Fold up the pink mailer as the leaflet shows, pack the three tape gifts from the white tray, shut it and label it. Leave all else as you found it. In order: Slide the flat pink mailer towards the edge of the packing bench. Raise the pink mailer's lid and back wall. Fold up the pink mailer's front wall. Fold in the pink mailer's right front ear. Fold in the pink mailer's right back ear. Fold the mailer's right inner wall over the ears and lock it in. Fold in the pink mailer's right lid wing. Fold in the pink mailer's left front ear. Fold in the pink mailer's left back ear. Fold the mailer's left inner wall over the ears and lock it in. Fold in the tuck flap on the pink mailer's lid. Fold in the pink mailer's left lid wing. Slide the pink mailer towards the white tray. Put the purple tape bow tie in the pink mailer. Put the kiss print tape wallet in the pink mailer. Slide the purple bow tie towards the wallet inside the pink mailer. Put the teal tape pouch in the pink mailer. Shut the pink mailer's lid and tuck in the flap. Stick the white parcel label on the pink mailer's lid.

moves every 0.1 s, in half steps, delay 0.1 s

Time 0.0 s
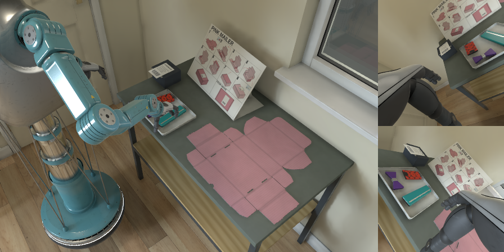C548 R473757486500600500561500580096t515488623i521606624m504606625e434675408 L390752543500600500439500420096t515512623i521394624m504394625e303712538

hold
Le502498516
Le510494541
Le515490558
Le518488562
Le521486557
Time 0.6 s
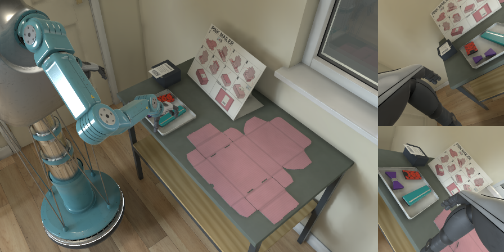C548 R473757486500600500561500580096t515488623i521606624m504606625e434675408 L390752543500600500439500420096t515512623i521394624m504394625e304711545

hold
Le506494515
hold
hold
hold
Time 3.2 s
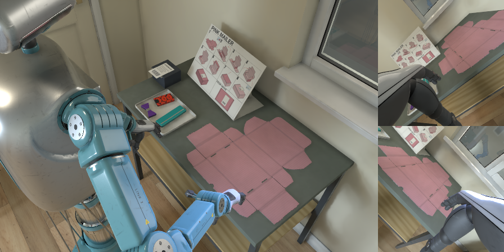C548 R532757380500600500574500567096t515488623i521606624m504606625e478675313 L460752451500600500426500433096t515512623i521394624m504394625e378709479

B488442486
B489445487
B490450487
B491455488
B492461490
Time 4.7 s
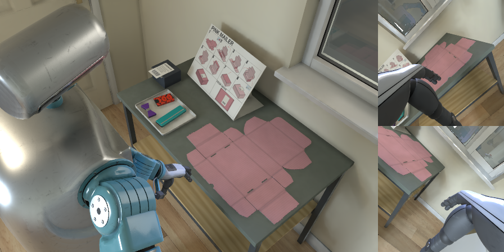C548 R553757327500600500579500561096t515488623i521606624m504606625e495675262 L487752404500600500421500439096t515512623i521394624m504394625e410709435

hold
R501498504 L501498506
R510490523505506503500t500506501i500494501m500494500 L512490524497494496500t500494501i500506501m500506500
R521480545511512506500t500511501i500489501m500488500 L523482547495486493500t500489501i500511501m500512500
R533468568517516507500t500511501i500488501m500488500 L533474572492480489500t500489501i500512501m500512500
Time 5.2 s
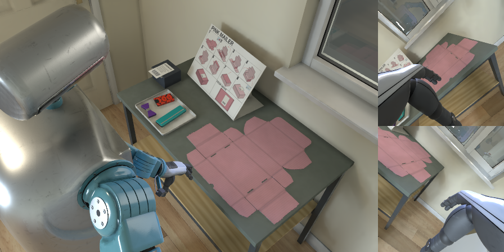C548 R554756331499600502581500559096t515491624i521602625m504603625e495676262 L489751407502600499423501437096t515509624i521398625m504397625e410709436

R539462581520520509500t500512500i500488500m500488500 L542468587490478487500t500487500i500512500m500512500
R540460587520522509500t500512500i500489500m500488500 L543466593490476485500t500488500i500511500m500512500e506486540
R540460587520522509500t500512500i500489500m500488500 L543464593490474485500t500488500i500511500m500512500e510484537
R540460587522522511500t500503500i500499500m500499500 L545464592490474485500t500497500i500501500m500501500
R540460587522522511500t500512500i500494500m500497500 L545466592490476487500t500488500i500506500m500503500
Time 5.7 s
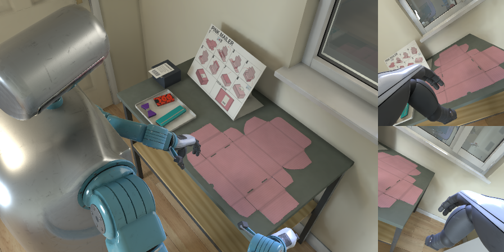C548 R564746353492597521591498542059t515509624i521583626m504584625e501687274 L500742430515599491438502421059t515490624i521417626m504416625e411706445

R540462587522522509500t500503500i500496500m500496500 L543466593492476487500t500497500i500504500m500504500
R540460589522522509500t500504500i500496500m500495500 L543464593492474485500t500497500i500504500m500505500
R540460589522522509500t500501500i500498500m500499500 L543464593490474485500t500498500i500502500m500502500e522482525
R540460587520522509500t501512498i500492499m500497499 L543466593490476485500t500488498i500508499m500503499e526478526
R540462587520522509500t500499500i500499500m500498500 L543466593492476485500t500498500i500503500m500501500e530478522
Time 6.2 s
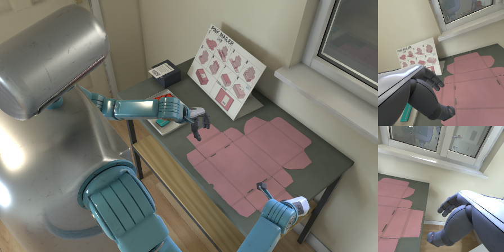C548 R575735377490590542597501523051t515515624i521580626m504581625e507696294 L512733455529595487458501409050t515485625i521420626m504419625e416702451

R540462587522522511500t500497500 L544466590492474485500t500503500i500499500m500501500e533478517
R538462587522524511500 L544466590490474485500
R538460587522524509500i500502500 L542464591490476487500
R538462587520522509500 L542464591492476487500
R538462587520522509500 L542466591492474485500
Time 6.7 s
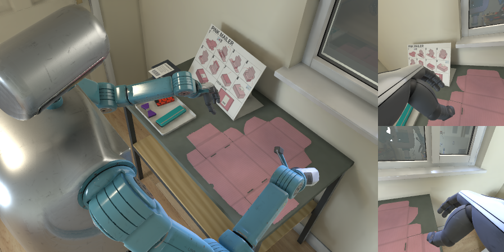C548 R585724402492579560600508503050t515514624i521579626m504579625e513699318 L525723479544589487480495402049t515485624i521421625m504420625e425695456

R538462587522522509500 L544468588492474485500
R535464584520522509500 L541468585492476487500
R529470568515518508500e519466560 L533472570492480489500
R522476551513514504500e522468535 L524480553495486491500
R512486526e513482516 L514488526497492494500
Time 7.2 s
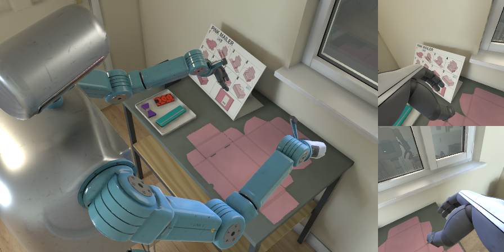C548 R594715423497568573598518487050t515514624i521579626m504579625e518692341 L535715501556582490499488401049t515485624i521421625m504420625e438685459

Re505496505
L500500500
hold
hold
R502506500 L500506500
R502516500e495516507 L500514500e501518496
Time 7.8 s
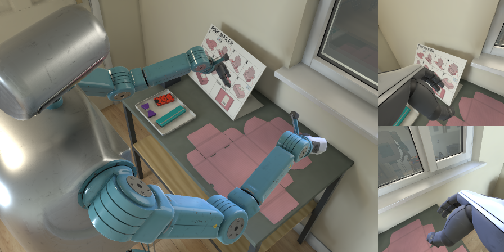C548 R595713426499566575597518485050t515514624i521579626m504579625e520690342 L537714503558581491502488401049t515485624i521421625m504420625e440682459

R500524500e492532511 L500526500e505534491
R500534500e493542509 L500536500e504546489
R500540500e493546509 L500540500e504550489
R500552500e493550507 L500548500e504552489
R500554500e493550507 L500552500e506552489
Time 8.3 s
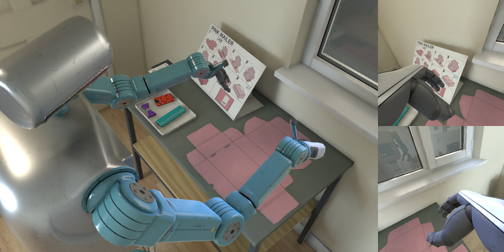C548 R596719426499566575597518485050t515514624i521579626m504579625e518698345 L537720503558581491502487401049t515485624i521421625m504420625e441691457

R500548500500500502500e495548507 L500548500e505550491
R500542500e497546505 L500544500e503548495
R500540500e499546504 L500542500e503548495
R500544500e497548505 L500542500e505548495
R500542500e499548504 L502540500e505548495
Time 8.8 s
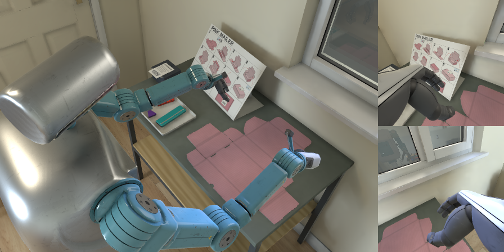C548 R595734426498566575597519485050t515514624i521579626m504579625e517711346 L537734503558581491502488401049t515485624i521421625m504420625e442704455

R500542500e499548504 L502542500e503548495
R500540500e499548504 L500542500e504548497
R500542502e499548504 L498542500e503550495
R500540502e499548504 L500540500e503550495
R500542500e497550505 L500544500e505550495
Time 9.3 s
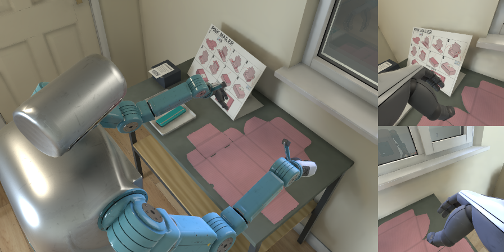C548 R595745426498566575597519485050t515514624i521579626m504579625e517723347 L537746503558581491502488401049t515485624i521421625m504420625e443718454

R500540500e499550504 L500542500e506550497
R500542500e499550504 L500542500e506550497
R500544500e499550504 L500542500e506550497
R500542500e499550504 L500542500e505550495
R500542500e497550505 L500542500e505550495
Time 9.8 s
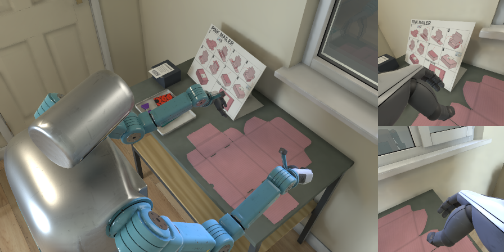C548 R595757426498566575597519485050t515514624i521579626m504579625e516737348 L537757503558581491502487401049t515485624i521421625m504420625e444731453

R500542500e499550506 L500540500e505550495
R500542500e497550507 L500540500e507550495
R500542500e497550507 L500542500e507550493
R500540500e497550507 L500540500e507550493
R500536500e497550507 L500538500e509550493
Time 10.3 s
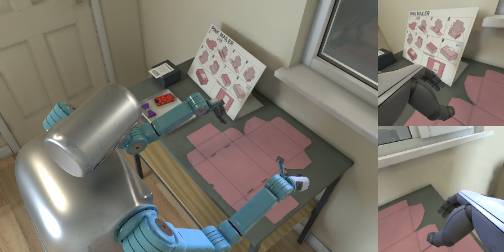C548 R595768426498566575597519485050t515514624i521579626m504579625e515750350 L537768503558581491502488401049t515485624i521421625m504420625e445745451

R500530500e499548508 L500530500e511550492
R500520500e500542510 L500522500e511542492
R500510500e497524509 L500512500e509524491
R500502500e497508505 L500502500e507506491
L500498498
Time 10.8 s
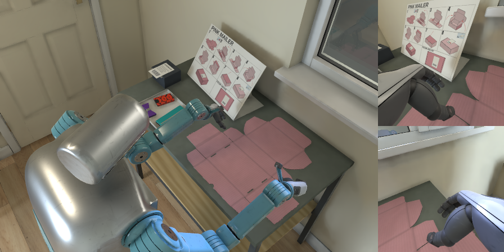C548 R595775426498566575597519485050t515514624i521579626m504579625e515761352 L537775503558581491502488401049t515485624i521421625m504420625e448756449

hold
L500504500
hold
R500510500 L500510500
R500530500500502498500e502506484 L502530500502500500500e487504510
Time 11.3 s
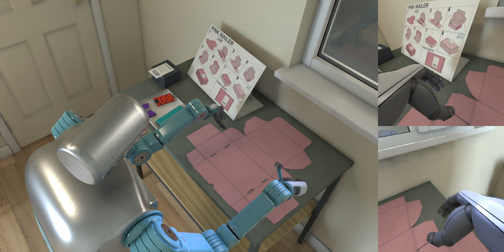C548 R596774426498566575597519485050t515514624i521579626m504579625e515761353 L537775503558581491502488401049t515485624i521421625m504420625e448756448

R500546500e504508471 L502546500e478506517
R500550498e507506469 L502550500e479506519
R500544500e510502472 L500546500e483502519
R500538500e510500476 L500540500e485500521
R502528500e509500480 L500528500e489500518
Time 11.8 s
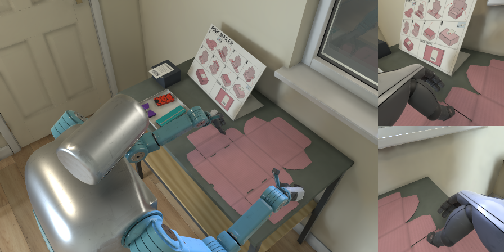C548 R596785425500566575597518485050t515514624i521579626m504579625e516762347 L537785503558581492502489401049t515485624i521421625m504420625e444757452

R502516498 L500514500
hold
Rm500501500 L500506500
Rm499502500
R493502495 L493504495498500502500
R479500485500500500500e493510471 L479502485m499499501e475512506
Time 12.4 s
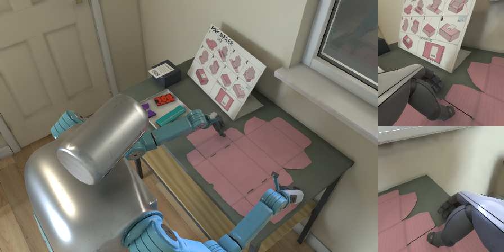C548 R596788425500566575597518485050t515514624i521579626m505579625e518762344 L537788503558581492502489401049t515485624i521421625m505421625e442757454

R465500473e488514451 L465502473e455518513
R456500466e478520449 L456502464e442518519
R452502465 L451504461e440518515
R450502463 L450504461e444522503
R450502463 L450504461e448524492
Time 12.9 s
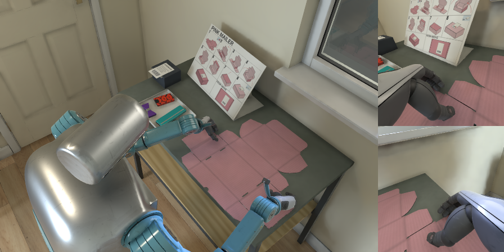C548 R587788419500566575597517485051t515514624i521579626m504580625e513766334 L528788497558581492502489401050t515485624i521421625m504420625e431761458

R452502463m500499501 L450504461
R452502463 L450504461
R452502463 L450504461m499501500
R452502463 L451504461
R456502466m499499500 L454504463
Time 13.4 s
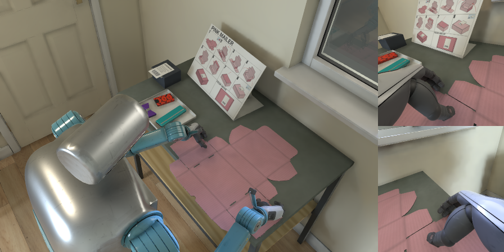C548 R573787408500566575597517485051t515514624i521579626m504580626e503770323 L514788486558581492502489401050t515485624i521421625m504420625e418767454

R464504473 L463504471
R480504487m499498499 L479504485m499501500
R498496498 L495496497e495498505
R515476506 L505480503
R523460507503500504500 L509468503498504500500m500501500
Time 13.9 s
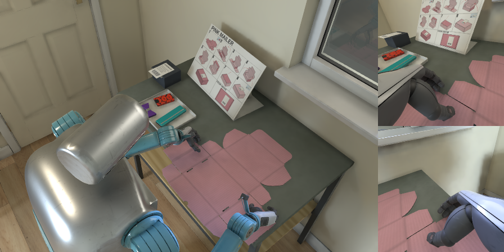C548 R567787403500566575597518485050t515514624i521579626m504579625e496771317 L508787481557582492502489401050t515485624i521421625m503421625e411769452

R521464505505500507500m501501500 L501472494499508496500
R519476503508500511500 L491484479499514494500m501500500
R518488501511500519500 L480494461497520492500
R520496499516502524500e526490500 L472500448495526491500
R522498499518502528500e524490500 L467502440494532489500
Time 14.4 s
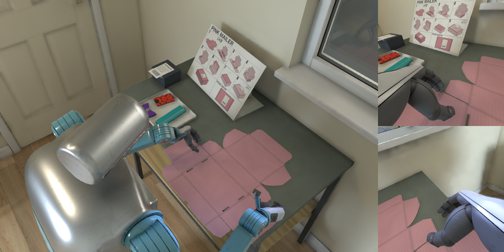C548 R572780404493560579595530486051t515514624i521579626m504579625e503770320 L506782475559579483489487401049t515485624i521421625m504421625e408769453

R522498499519502529500 L466502438494534489500
R520498499519502531500 L466502436494534489500
R520498499519502531500 L466502436492534489500e431484511
R522498499521502529500 L466502436492534489500e434478516
R522498499521502529500 L466504436494534489500e440476515
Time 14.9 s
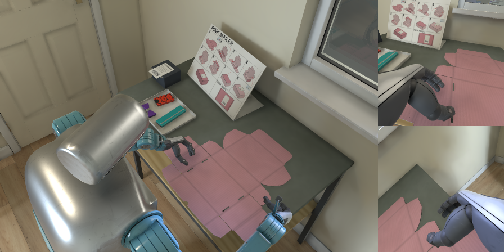C548 R577778405480541589582557492051t515514624i521579626m504579625e510767321 L497783457558571461458485410049t515485624i521421625m504421625e390767453

R520498501519500529500 L468504436494532489500e444474515
R520498499519500529500 L468504436494532489500
R520498499519502529500 L468502436494534487500
R520498501519502531500 L468502436494534487500
R518498501519502531500 L468502438494532489500
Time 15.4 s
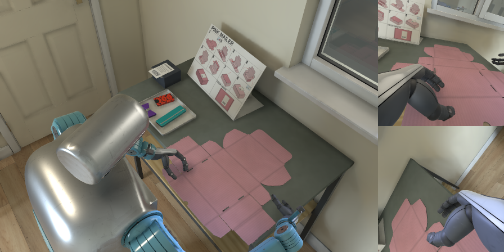C548 R583777405473517595563577504051t515514624i521579626m504579625e515765325 L488783439551563441431487428049t515485624i521421625m504421625e375759458

R518500501519502529500 L471504444495530491500
R518500499519502529500 L477502455495524493500
R516500502518502526500 L485502470495518495500
R512500500514502522500 L494500485
R508500501508500515500 L497500496
